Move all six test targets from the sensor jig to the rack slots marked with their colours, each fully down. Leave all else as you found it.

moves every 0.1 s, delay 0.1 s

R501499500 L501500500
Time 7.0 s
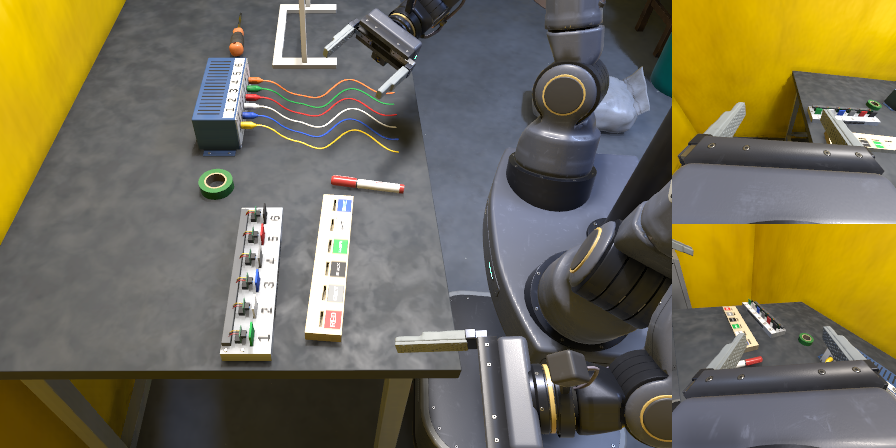C550 R509635449437515424424469557110e595566485 L518632302403524508508496600110e605558337

hold
Le508502496
Le513503493
Le514503492
Le513503493
Le514504493
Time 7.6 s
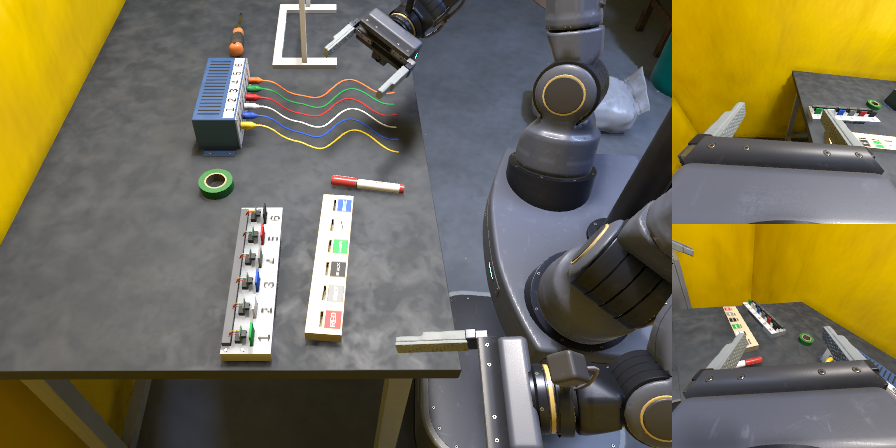C550 R509635449437515424424469557110e595566485 L518632302403524508508496600110e609559334

Le514504493
Le514504492
Le515505491
L501499500e516506491
Le517507490
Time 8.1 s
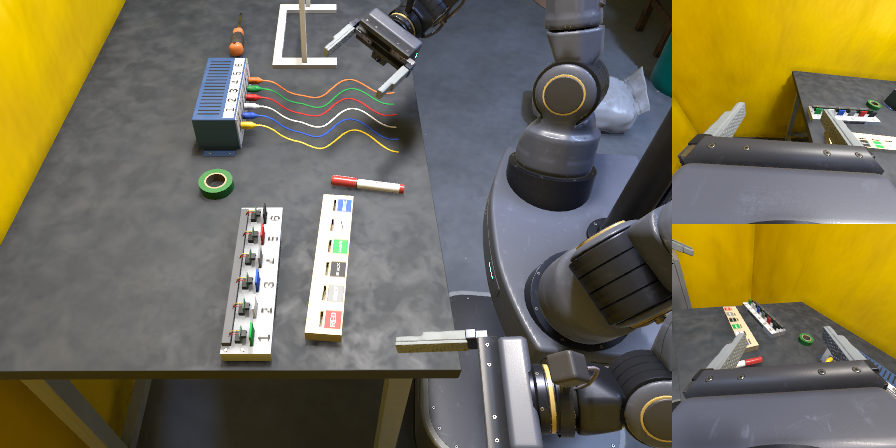C550 R509635449437515424424469557110e595566485 L518632302403524508508496600110e616561330

Le519509488
Le519510487
Le520512486
Le521514485
L499500501500500499460e521515485
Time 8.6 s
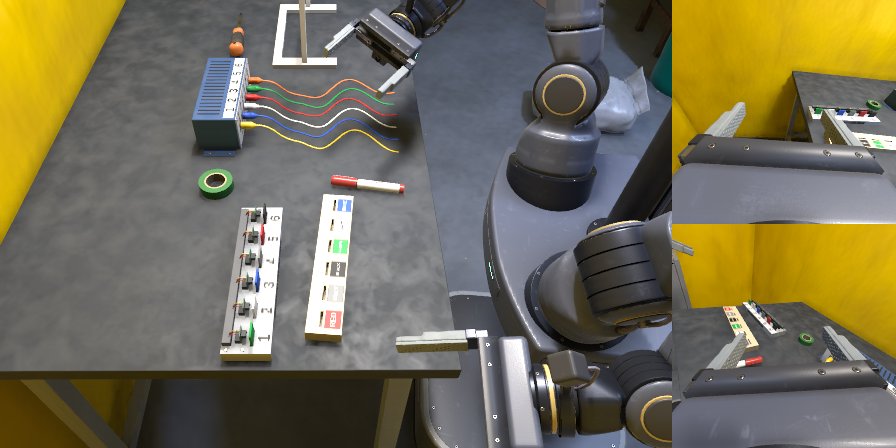C550 R509635449437515424424469557110e595566485 L518632302403524509508496600110e626566324

L493501505500498496460e512510490
L485502511499496492460e500502496
R500500500 L477505518499494487500
L473507522500493484460
L471509524500494483460
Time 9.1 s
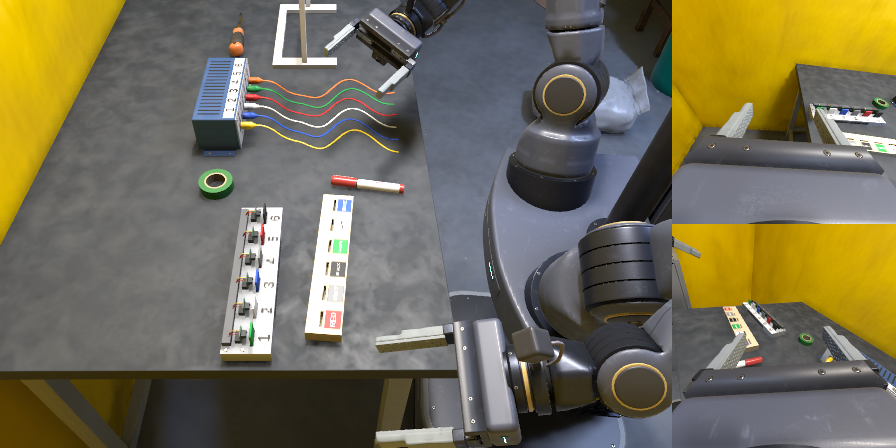C550 R509635449437515424424469557110e595566485 L512634306406535504502496600081e629569319

L472510523500494483468
L473511522501495483500
L474512522501496482500
L476513522501498482500
L477513522501498482500
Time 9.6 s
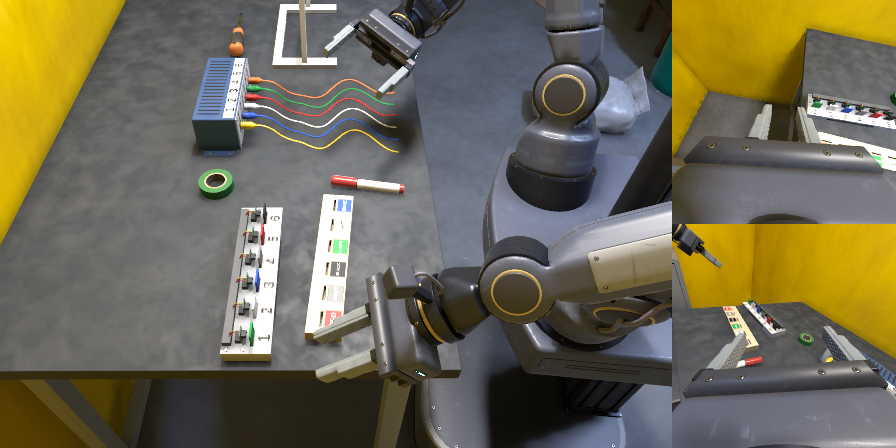C550 R509635449437515424424469557110e595566485 L498639317420560496491495600035e611565314

L478512521501499482500
L479513521501501482500
L480513520501502482500
L482513519501502482500
L482514519501502482500
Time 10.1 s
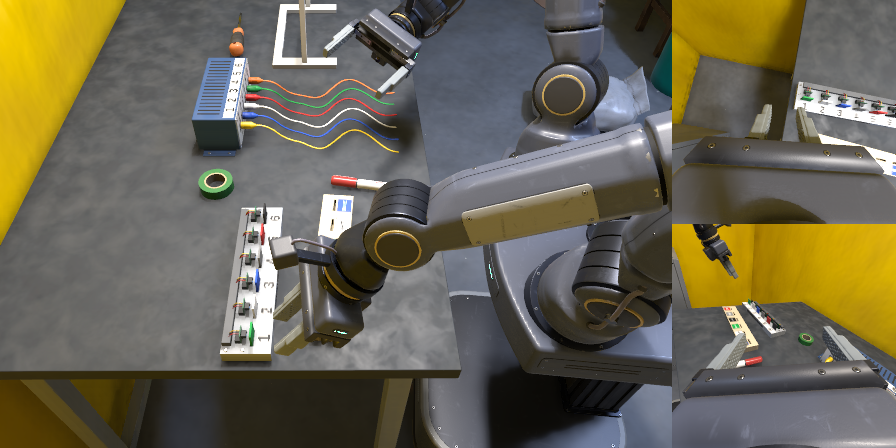C550 R509635449437515424424469557110e595566485 L485647329447585496489498599035e585561324

L484515517501503482500e454510512
L485516517501504482500e453516504
L486517515501504482500e453520501
L488518513500504483500e456522503
L490520511499504484500e457524503
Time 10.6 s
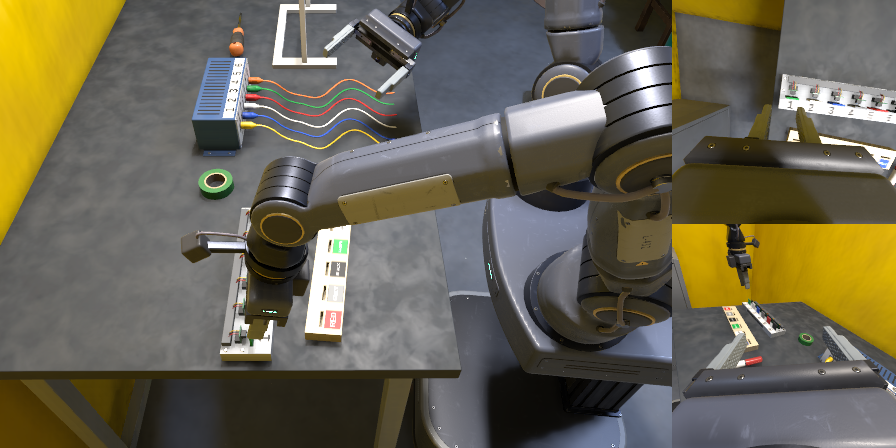C550 R509635449437515424424469557110e595566485 L476655339478598500494499600035e560567330

L494519508499503487500e466522501
L499514504500502490500e476517500
L501509501500501494500e486511498
L501505500e494506497
hold
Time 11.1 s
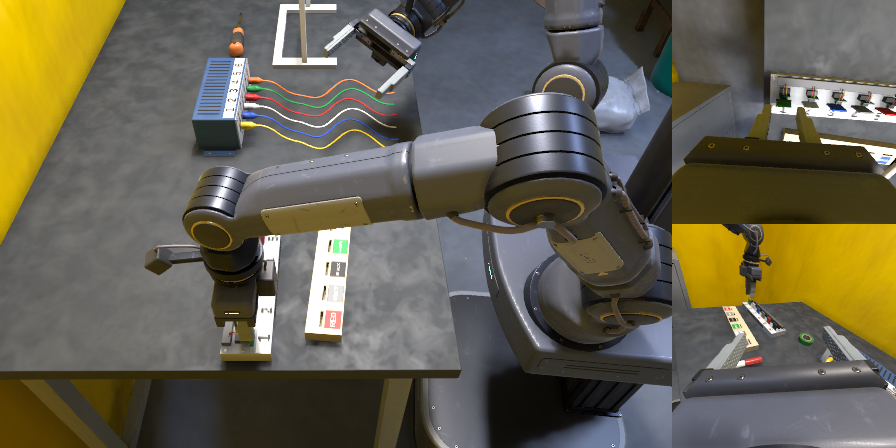C550 R509635449437515424424469557110e595566485 L473664343500600500499500600035e545577330

hold
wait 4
L501499499
hold
hold
L501499500
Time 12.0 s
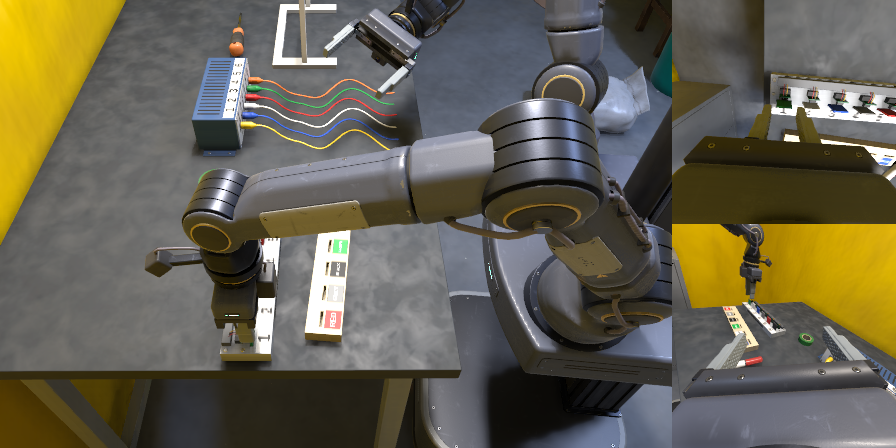C550 R509635449437515424424469557110e595566485 L473664342500600500499500600035e545577329

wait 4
L501506500e497503495
L501512500e495506491
L501515499e494508490
L501514500e495508491
L501510500e496507492
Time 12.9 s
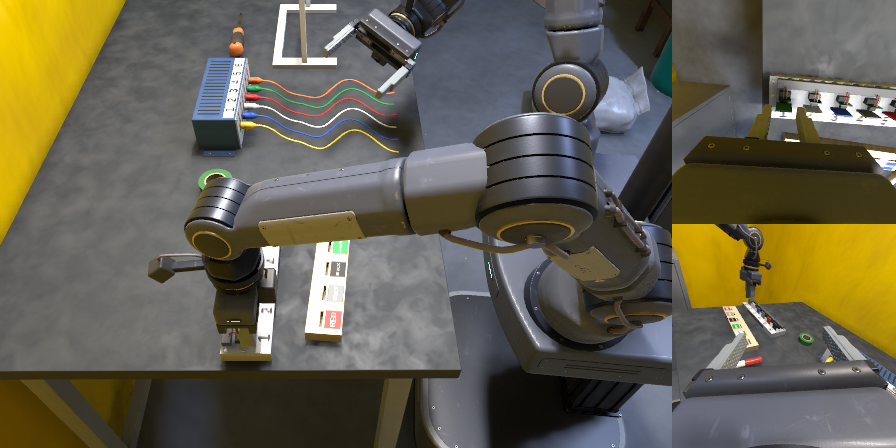C550 R509635449437515424424469557110e595566485 L473667342500600500499500600035e543579326

L501505500e497505494
hold
L501500500
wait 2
L501499500500500500478
hold
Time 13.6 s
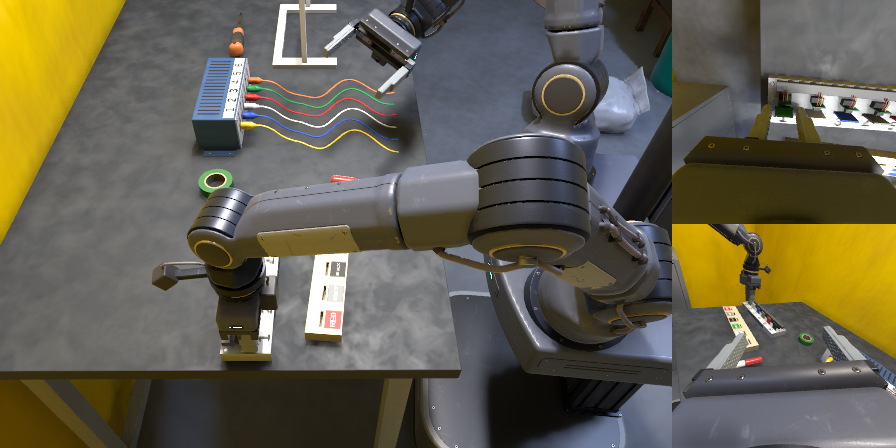C550 R509635449437515424424469557110e595566485 L473671342500600500499500600035e542581324

hold
hold
hold
hold
L501497500
L501493500
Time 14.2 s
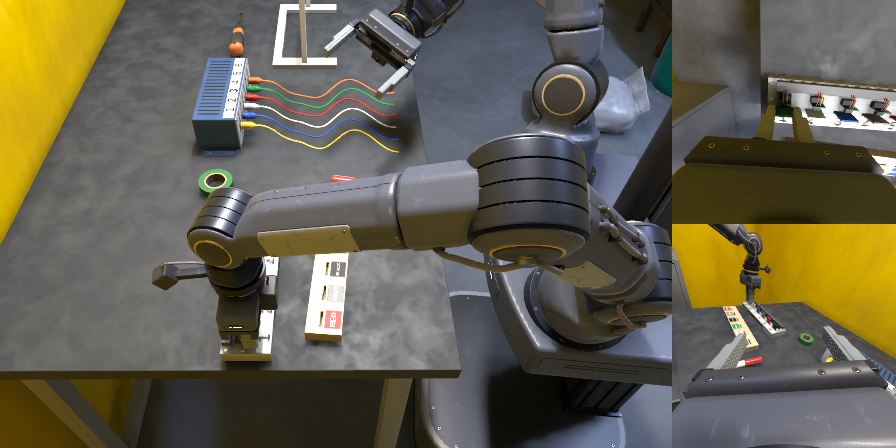C550 R509635449437515424424469557110e595566485 L473671342500600500499500600023e542581324

L501487500e503500494
L501481500e504501490
L503479504e505499491
L508479511500501500500e507496496
L515483522500502500500
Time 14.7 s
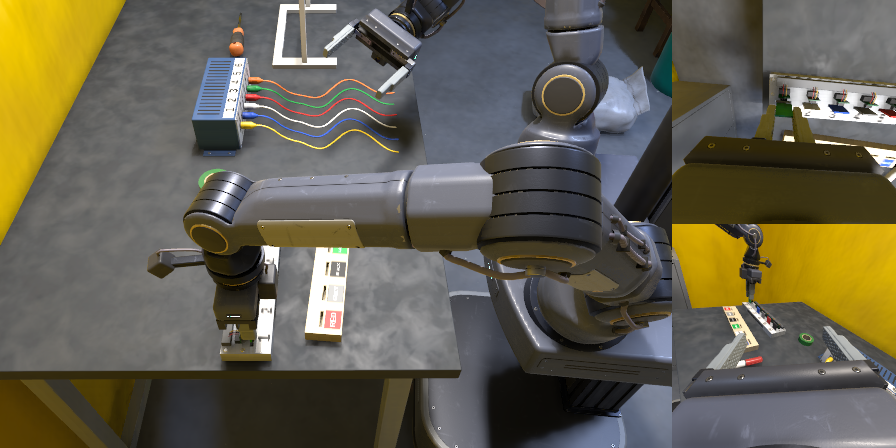C550 R509635449437515424424469557110e595566485 L473664343500600500499500600023e544580321

L522487534500502500500
L526491541500502500500
L528494543500503500500
L528498544500503499500
L528500544501503499500
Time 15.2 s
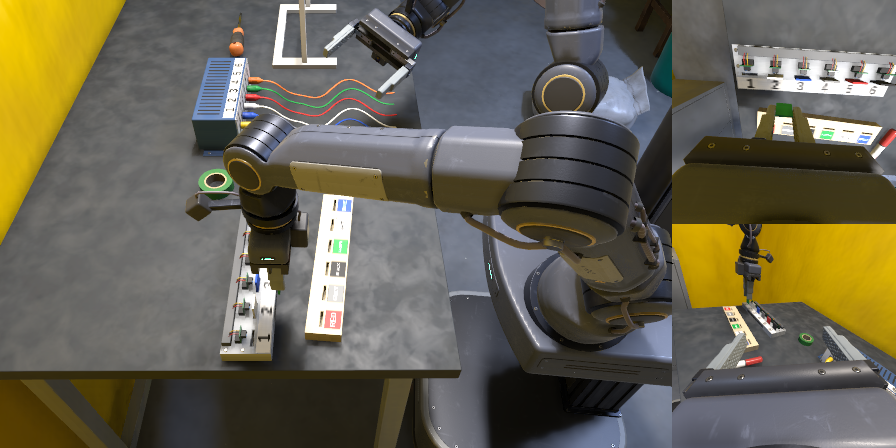C550 R509635449437515424424469557110e595566485 L484658360500600500503500600023e549575325

L527503542
L525505538500502500500
L521508533500502500500
L515511523500502500500
L510512513
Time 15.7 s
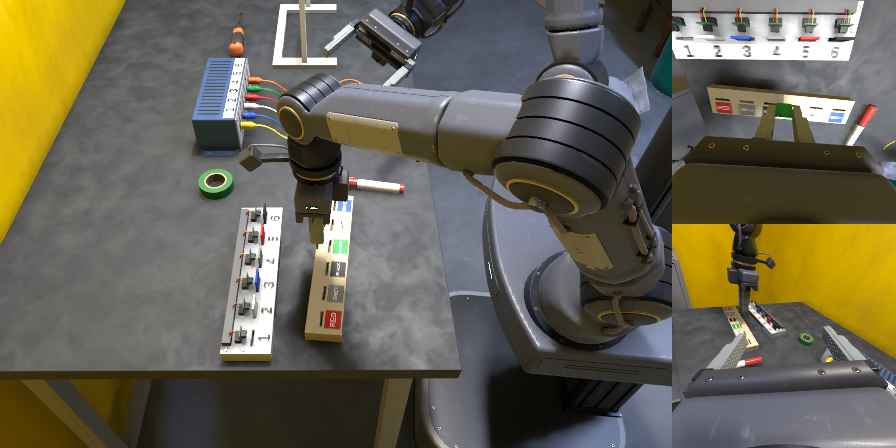C550 R509635450437515424424469557110e595566485 L496660382500600500508500600023e549573331

L505512506
L502510501
L500506499
L500503499
hold
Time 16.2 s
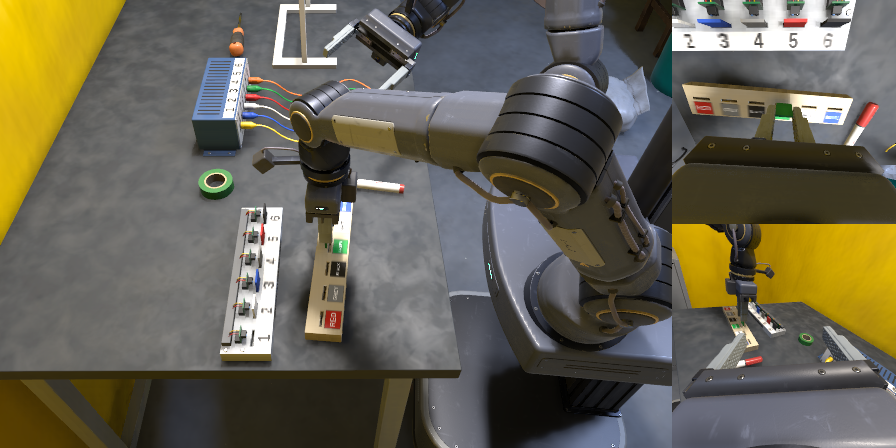C550 R509635450437515424424469557110e595566485 L499666385500600500508500600023e547574333

hold
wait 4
L502499499
L504500499
L506501499
L505502499500500501500
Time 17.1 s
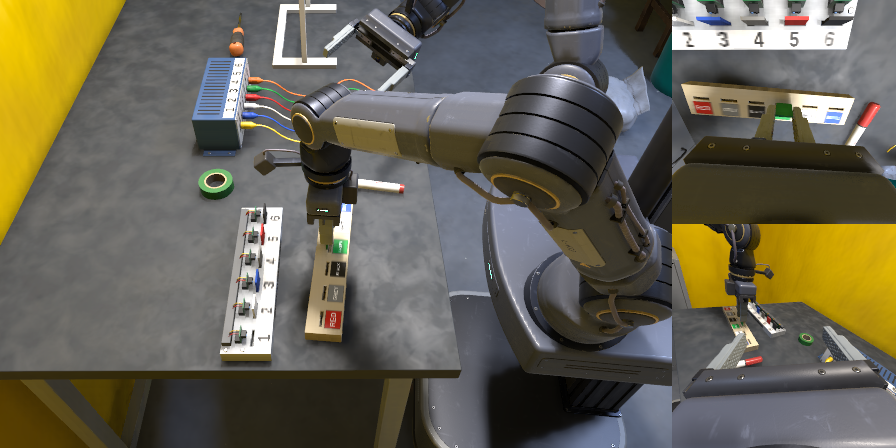C550 R509635450437515424424469557110e595566485 L499667385500600500508500600023e547574333

L503502499
L501502499
L501502499
L501502499
L501502500
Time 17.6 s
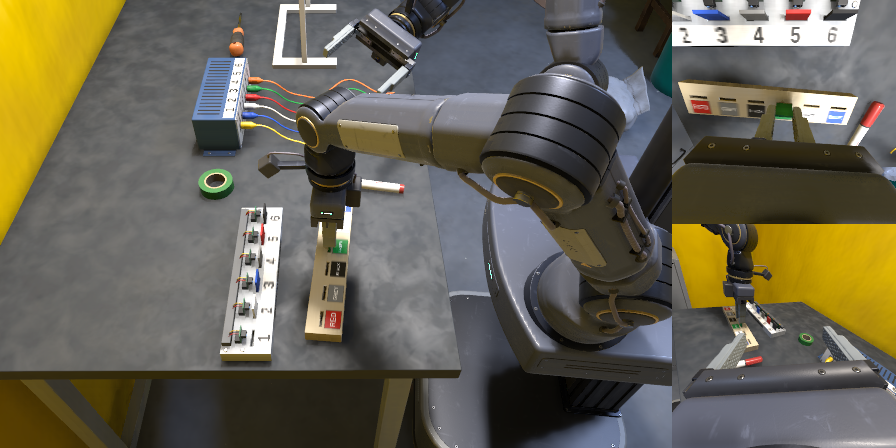C550 R509635450437515424424469557110e595566485 L500668385499600500508500600023e548574333

L501503500
L501504500
L501504499
L501504499
L501504499
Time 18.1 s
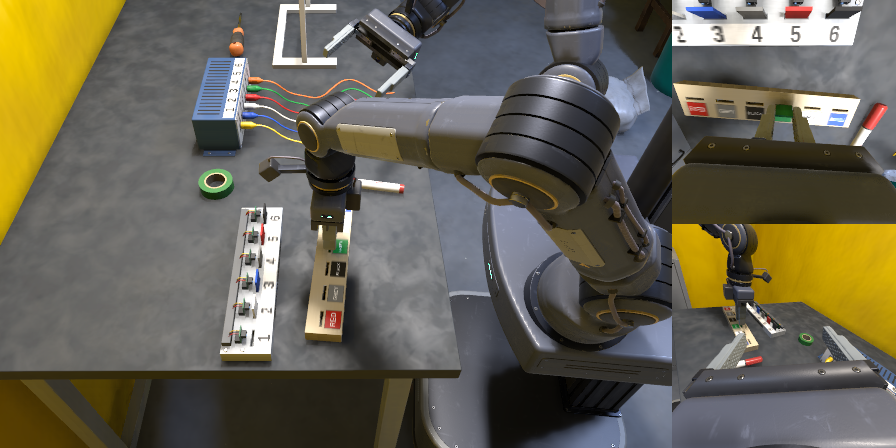C550 R509635450437515424424469557110e595566485 L500670385499600500508500600023e547574333

L501505500
hold
hold
L500500499501500500512
hold
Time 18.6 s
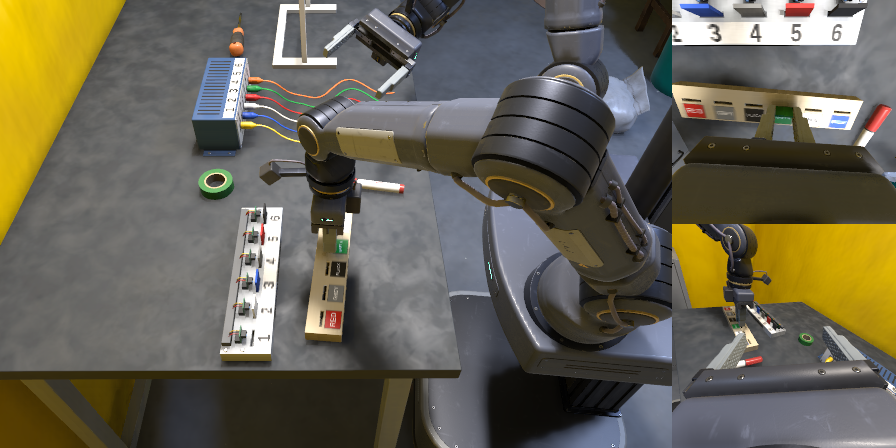C550 R509635450437515424424469557110e595566485 L500671385499600500508500600023e546575334

L501500499500500500500
L501501500
L501500500
hold
hold
L501496500
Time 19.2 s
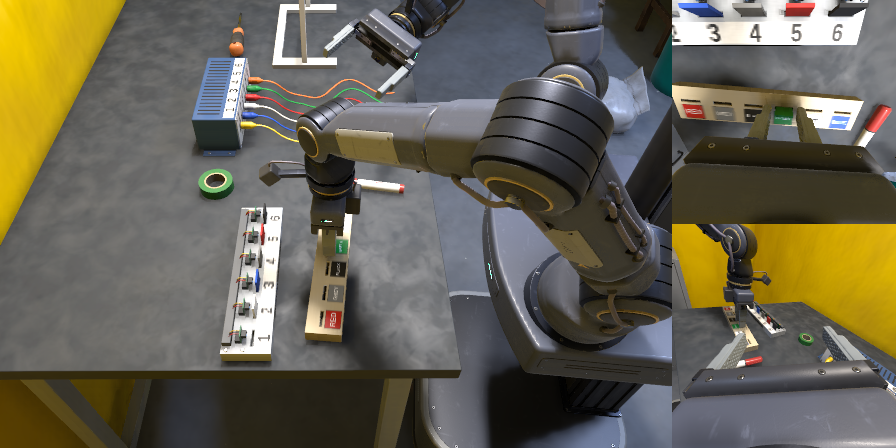C550 R509635450437515424424469557110e595566485 L500672385500600500508500600035e546575333

L501491500
L500486500
L500483499
L495482493500499500500
L488483485500498500500
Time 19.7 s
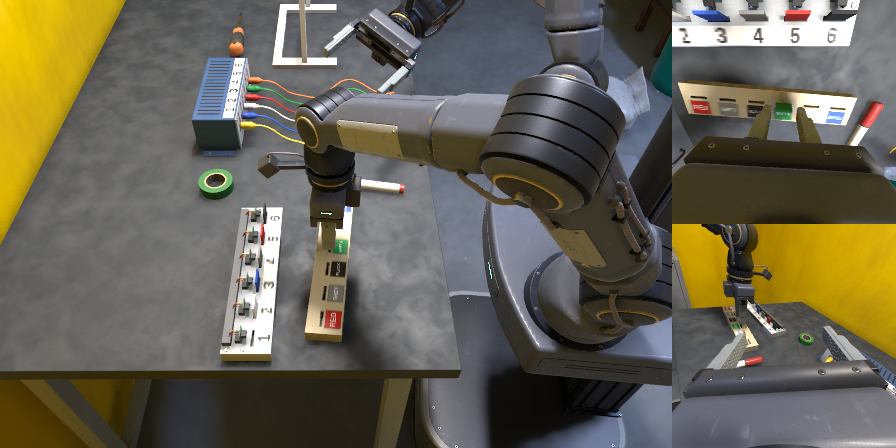C550 R509635450437515424424469557110e595566485 L500667385500600500508500600035e548574333

L478487474500498500500
L470491465500497500500
L466495460500497500500
L465499460500497500500
L467502462500497500500
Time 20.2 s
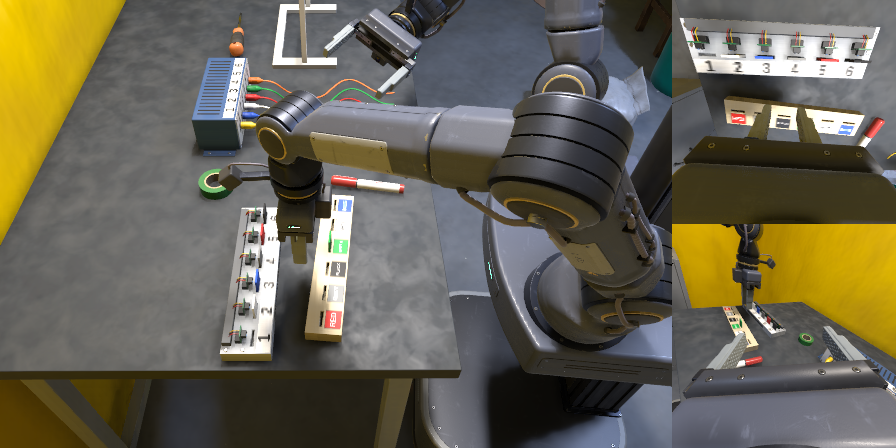C550 R509635449437515424424469557110e595566485 L488661371500600500504500600035e548575328

L470505466500497500500
L476508472
L484511481500499501500
L492514489
L497514496
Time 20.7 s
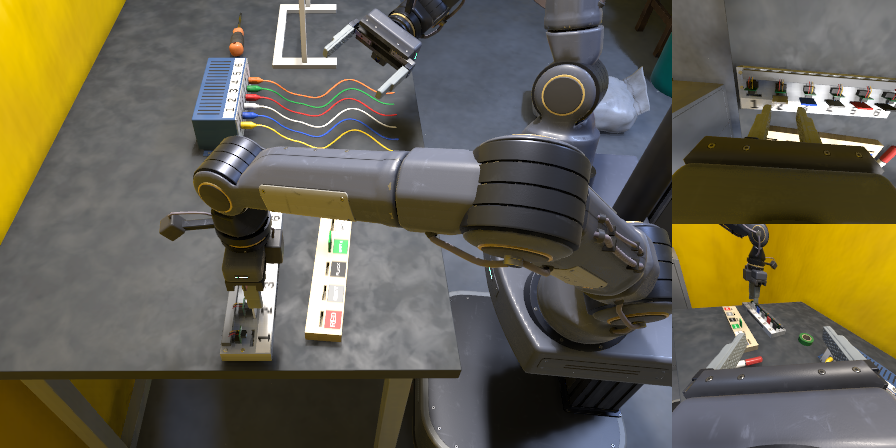C550 R509635449437515424424469557110e595566485 L474664356500600500500500600035e542582324

L500513499
L501510500
L501506500500499500500
L501504500
hold
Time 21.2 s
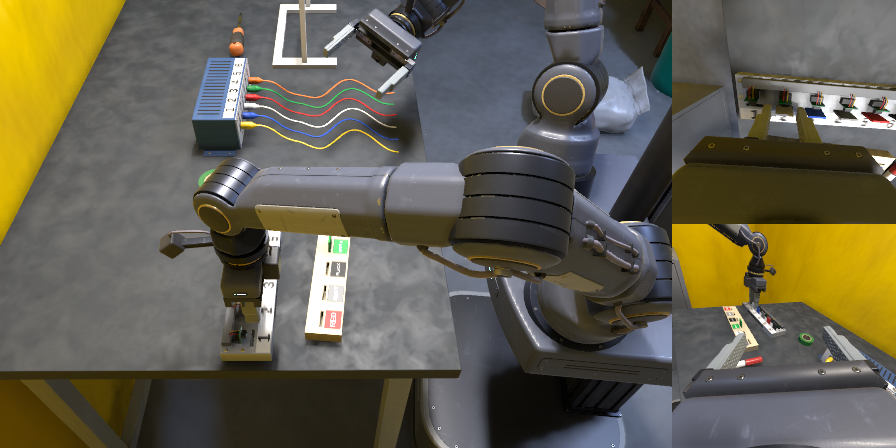C550 R509635449437515424424469557110e595566485 L473671354500600500500500600035e540584323

hold
hold
L501499500500500500477
hold
hold
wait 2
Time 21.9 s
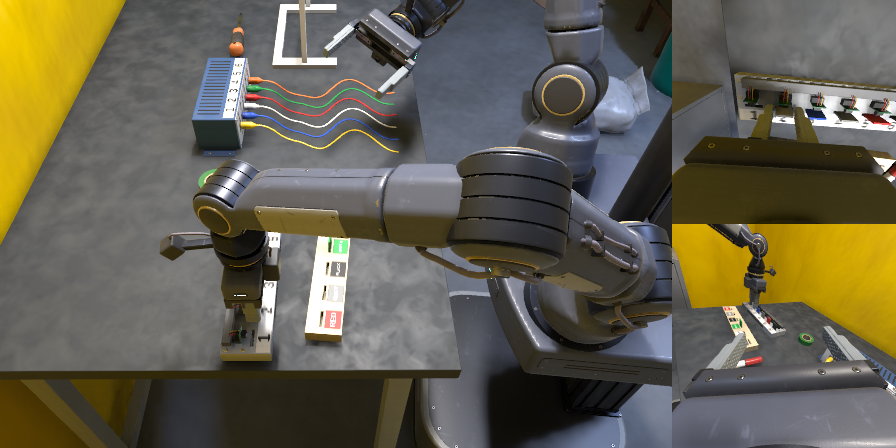C550 R509635449437515424424469557110e595566485 L473671354500600500499500600024e539584323

hold
L501498500
L501494500
L501488500
L501482500
L503479502
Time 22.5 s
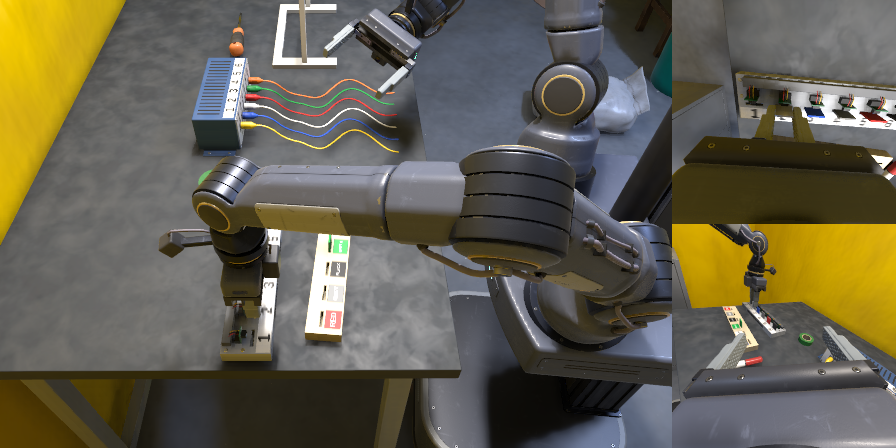C550 R509635449437515424424469557110e595566485 L473669354500600500499500600023e540583323

L507479510500501500500
L514482520500502500500e508489510
L522486532500502500500
L526490539500502500500
L528494543500503500500
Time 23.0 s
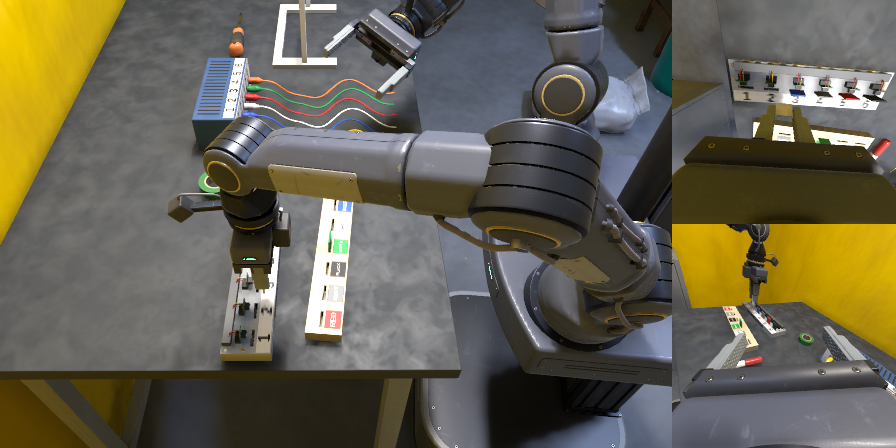C550 R509635449437515424424469557110e595566485 L478660362500600500501500600023e544578327

L529497543500503500500
L529499543500503500500
L529502543
L526505539500502500500
L523508533500502500500
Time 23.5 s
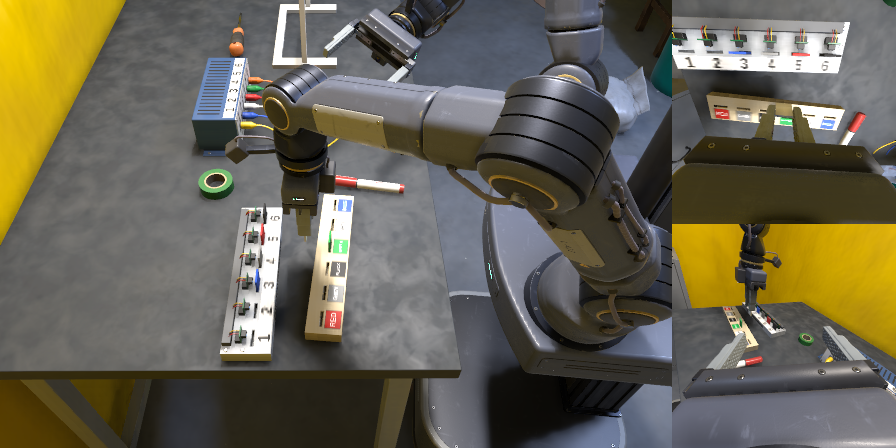C550 R509635449437515424424469557110e595566485 L492659385500600500506500600023e547574334

L517510525
L511512515501501500500
L505512506
L502511501
L500507499
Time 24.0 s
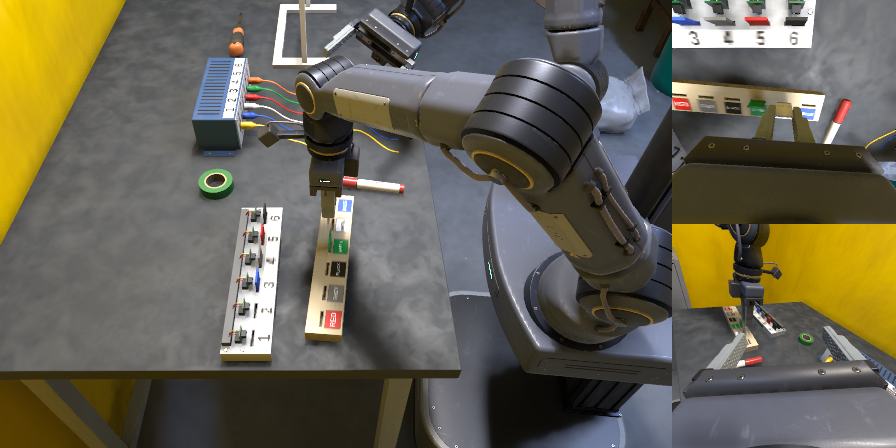C550 R509635450437515424424469557110e595566485 L500664397500600500508500600023e545575340

L501503499
L501501499
hold
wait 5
L502499500
L504500499
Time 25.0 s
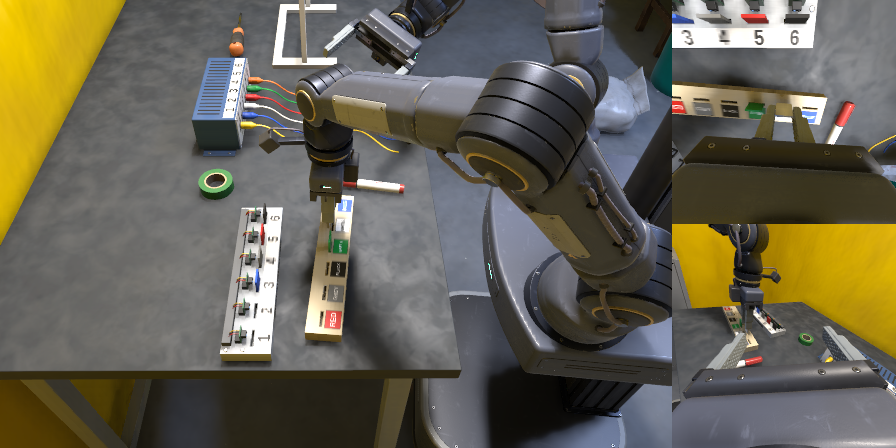C550 R509635450437515424424469557110e595566485 L500667397500600500508500600023e544575340

L506501499
L505501499
L503502500
L501502500
L501502499
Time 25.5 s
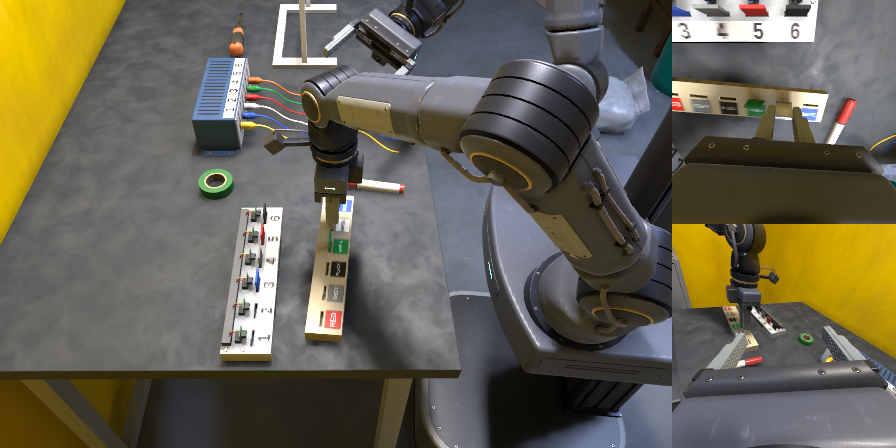C550 R509635450437515424424469557110e595566485 L501667397500600500508500600023e544575340

L501502499
L501502499
L501504499
L501506499
L501508499
L500500500500500500500
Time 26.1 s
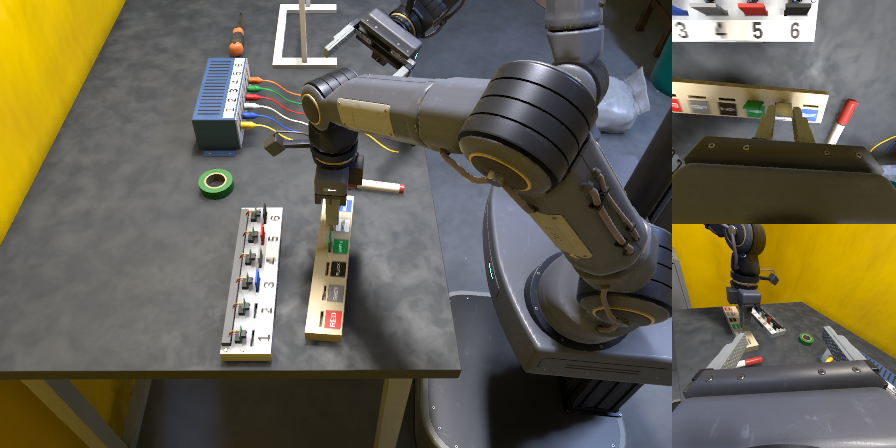C550 R509635449437515424424469557110e595566485 L501668397499600501508499600023e544575340

L501500499
hold
hold
hold
hold
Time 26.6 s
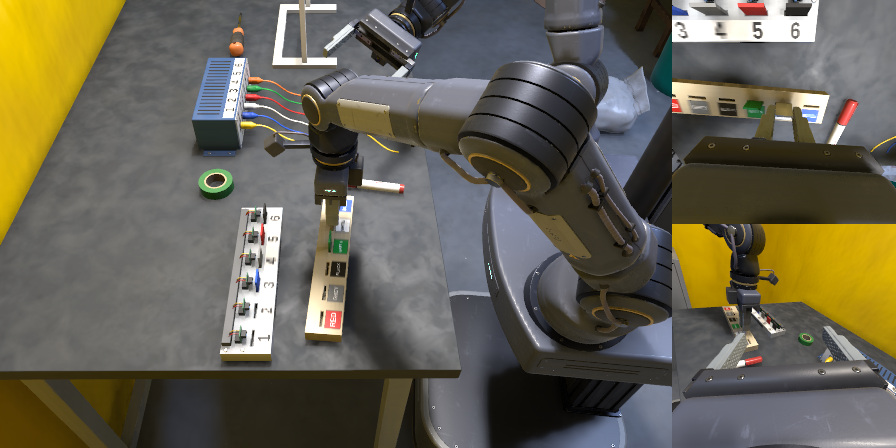C550 R509635450437515424424469557110e595566485 L501668396499600501508499600023e544575340

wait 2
L501499500499501500500
L501499499
L501500499500500499500
hold
L501500500
hold
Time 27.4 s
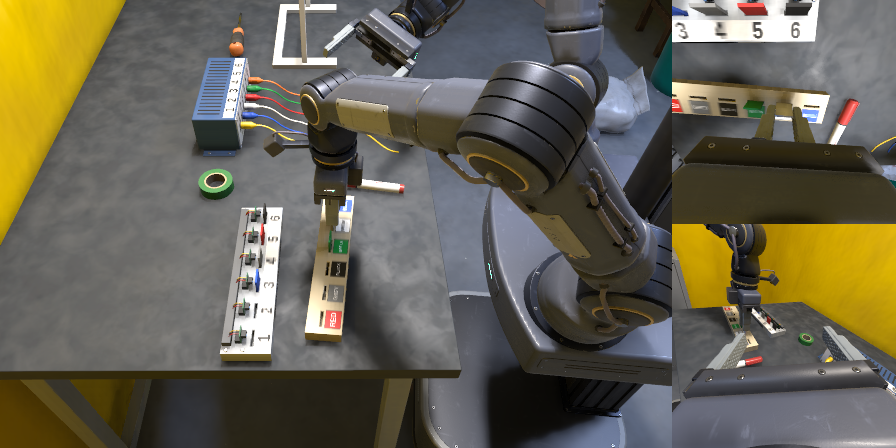C550 R509635450437515424424469557110e595566485 L501668396500600500509500600023e544575340

L500500500
L500501499
hold
L501502499
L501503500500500501500
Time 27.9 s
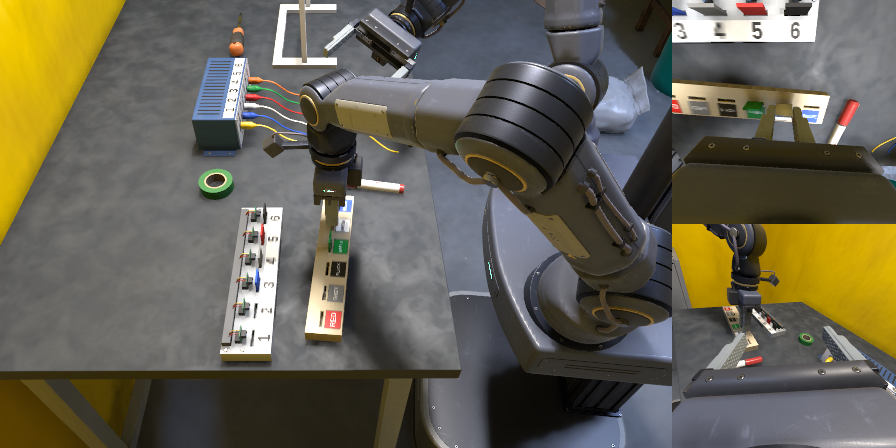C550 R509635450437515424424469557110e595566485 L501669396500600500509500600023e544576340

L501504500
L501504500
L501504499
L501504499
L501503499
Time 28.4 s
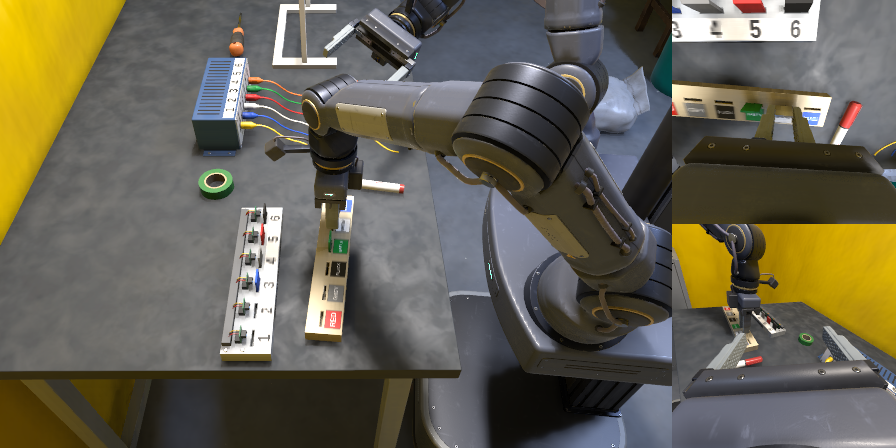C550 R509635450437515424424469557110e595566485 L501671397499600500509500600023e543576340

hold
hold
L500500499500500500512
hold
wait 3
L501500500
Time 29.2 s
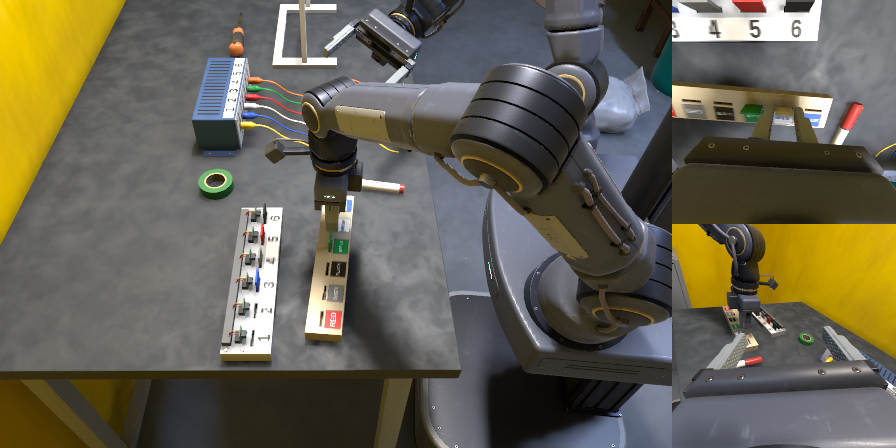C550 R509635450437515424424469557110e595566485 L501672396500600500508500600035e543576340

L501498500
L501494500
L501489499
L501485499
L499482497
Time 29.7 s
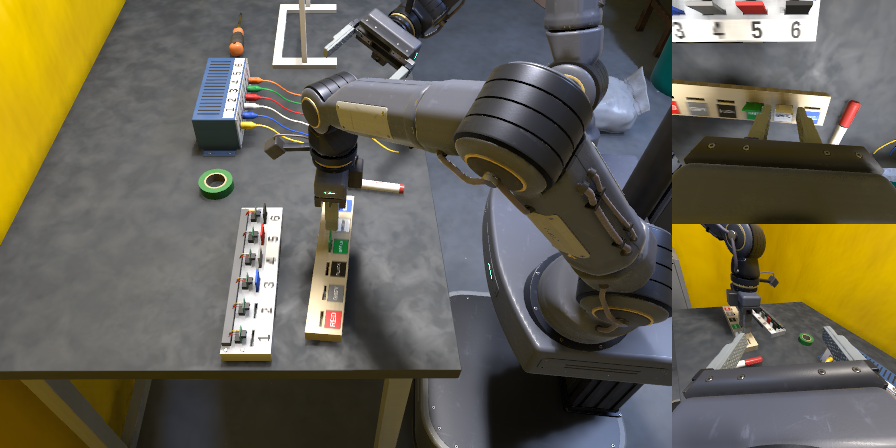C550 R509635450437515424424469557110e595566485 L501670396499600500509500600035e544576340

L492482490500499500500
L483485481500498500500
L473489471500497500500
L467493464500497500500
L463496459500497500500
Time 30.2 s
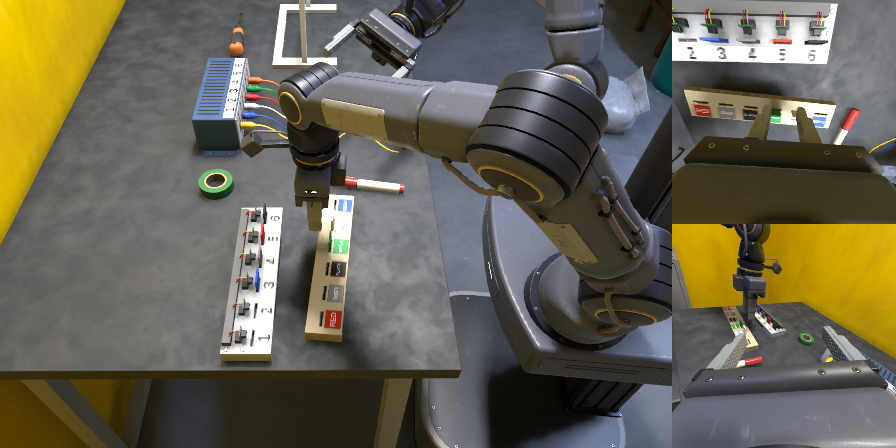C550 R509635450437515424424469557110e595566485 L493661387499600500505500600035e545575336

L464500460500497500500
L467503463500497500500
L471506468500497500500
L478509475
L486512484499499500500
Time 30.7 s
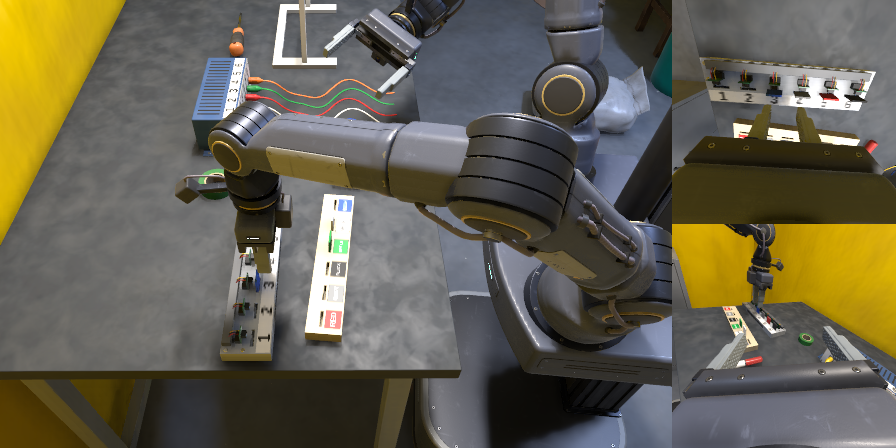C550 R509635449437515424424469557110e595566485 L475663368500600501500499600035e540581330

L494514492
L499514498
L501512499
L501509500
L501506500
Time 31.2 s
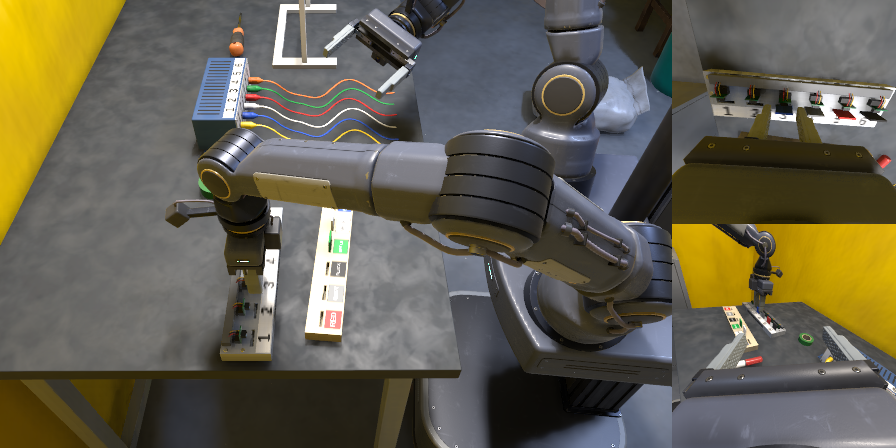C550 R509635449437515424424469557110e595566485 L472670365500600500500500600035e537584329

L501503500
hold
hold
L501499500500500500477
hold
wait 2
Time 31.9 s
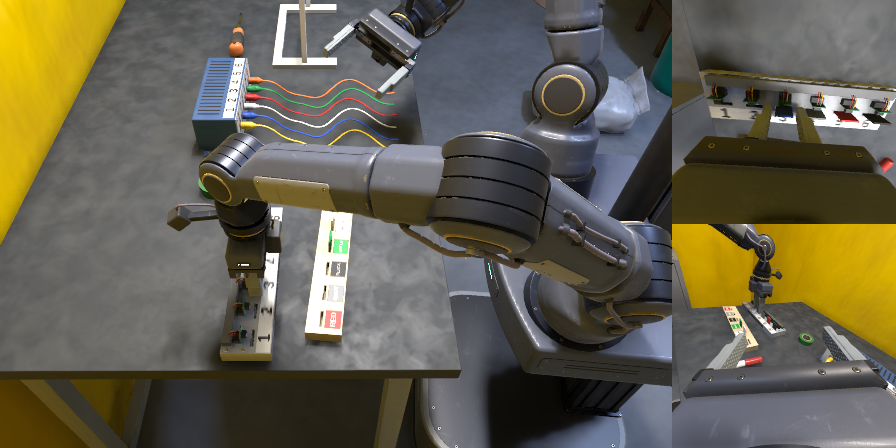C550 R509635449437515424424469557110e595566485 L473671365500600500500500600029e536585329

hold
L501496499
L501492499
L501486500
L501481500
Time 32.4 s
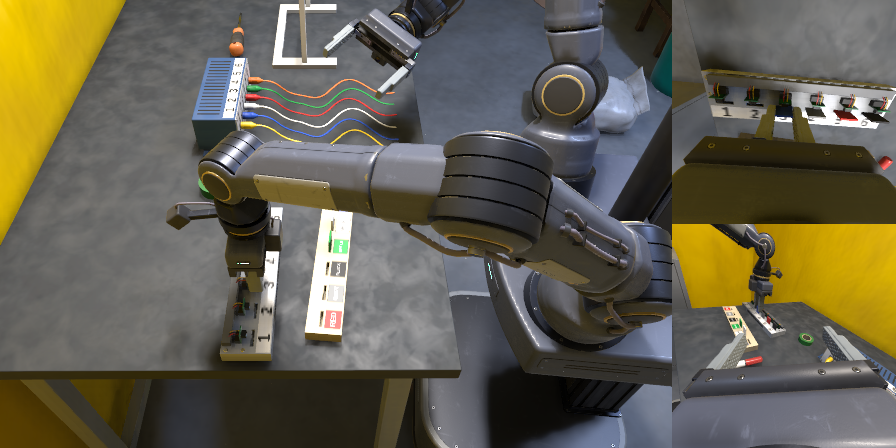C550 R509635449437515424424469557110e595566485 L473670365500600500500500600023e537584329

L504478506
L510480514
L518483525500502500500
L525488535500503500500
L529492541500503500500
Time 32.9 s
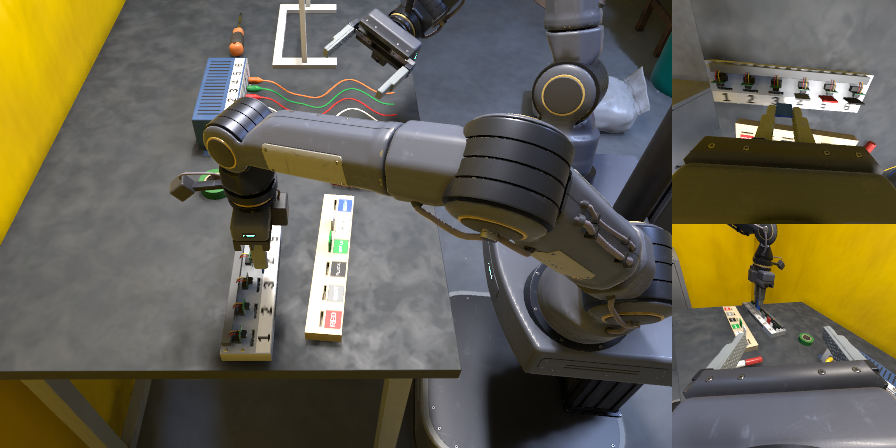C550 R509635449437515424424469557110e595566485 L476660371500600500501500600023e540581331

L530495543500502500500
L529498543501502500500
L530500543501503500500e503494520
L529503540
L528506538500502500500
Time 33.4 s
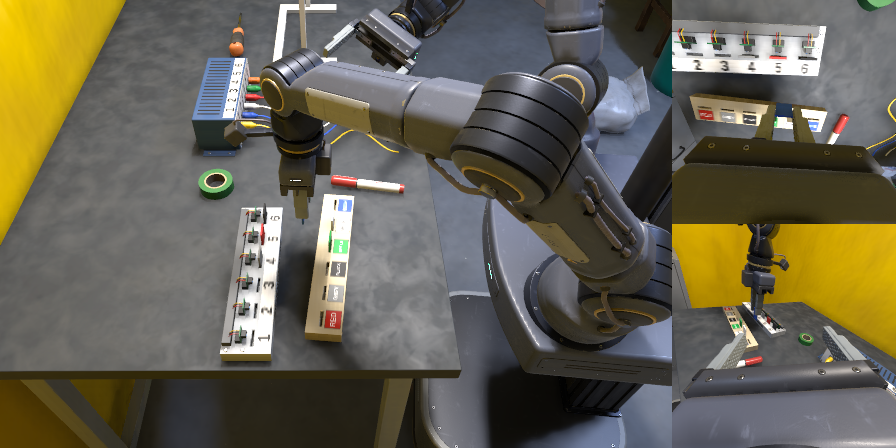C550 R509635449437515424424469557110e595566485 L491658393500600500505500600023e543576339

L521509530500502500500
L515511521
L509513511
L504512503
L501509499
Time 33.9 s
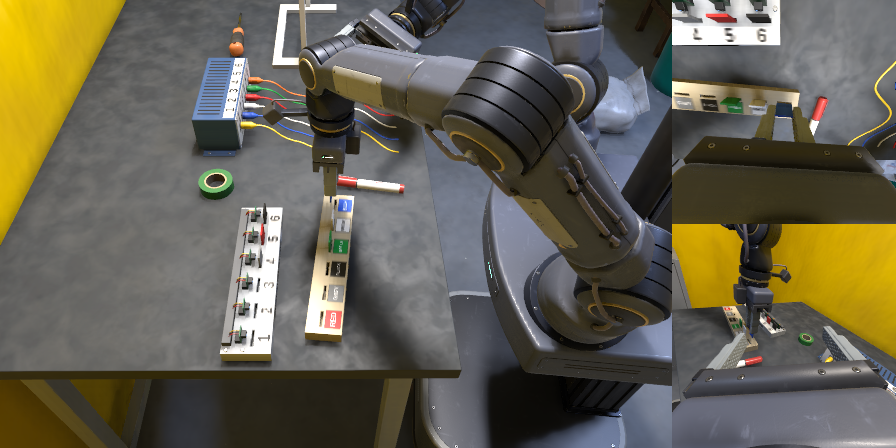C550 R509635450437515424424469557110e595566485 L501663408500600500508500600023e542577347

L500505499
L500502499500501500500
hold
hold
hold
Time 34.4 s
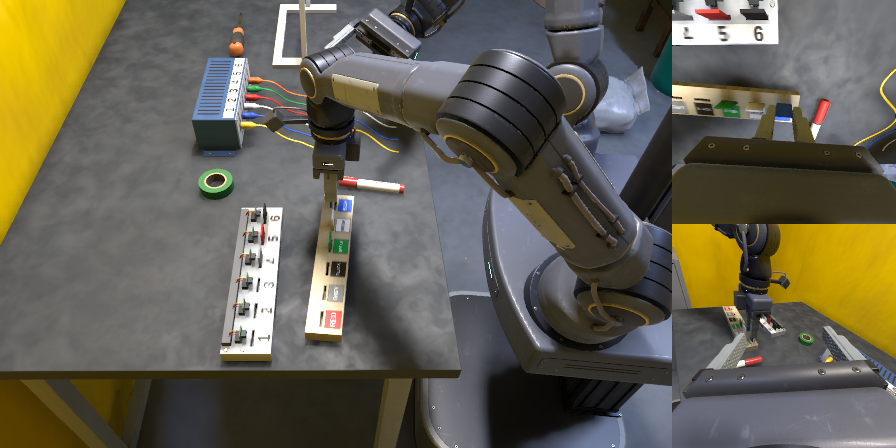C550 R509635450437515424424469557110e595566485 L501666408500600500509500600023e541578348

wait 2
L502500500
L505500499
L506501499
L504501499
L502502499
L501503499
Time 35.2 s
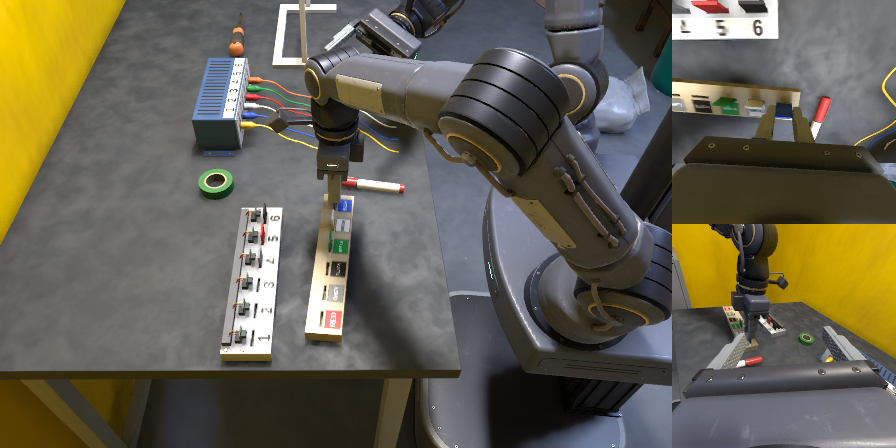C550 R509635450437515424424469557110e595566485 L502667408500600500509500600023e541577347

L501503499
hold
L501501500
L501503500
L501504499
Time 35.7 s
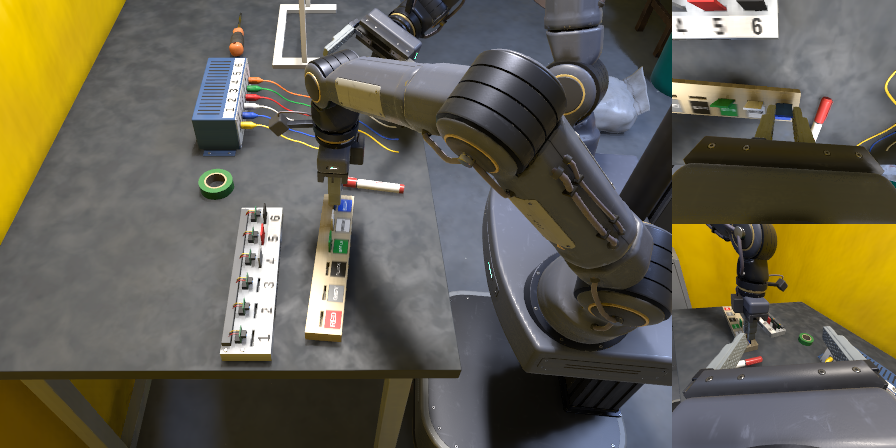C550 R509635450437515424424469557110e595566485 L502668408500600500509500600023e541577348

L501504499
L501504499
L501505500
L500504499
L500503499
